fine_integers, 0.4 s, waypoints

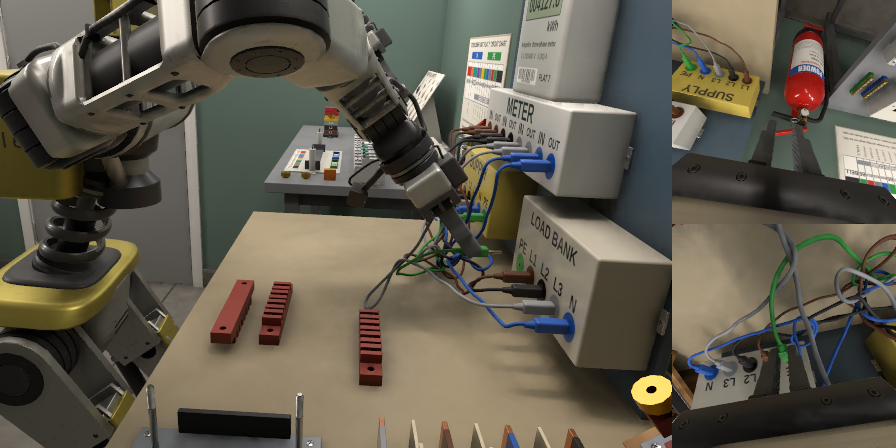R 513 -156 105, 62 -6 -78, 8 100 -1, 12. L 482 327 266, 64 -5 -77, 8 100 0, 22. Base. Camera 306 -764 334, 5 95 -32, 100 -4 4
51344,-15578,10477,1020,24645,-446,1170,48216,32742,26587,948,24420,-343,2160,0,0,0

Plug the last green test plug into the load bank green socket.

53488,-15297,8667,945,24647,-317,45,48262,32710,26572,951,24422,-350,2160,18,3,0
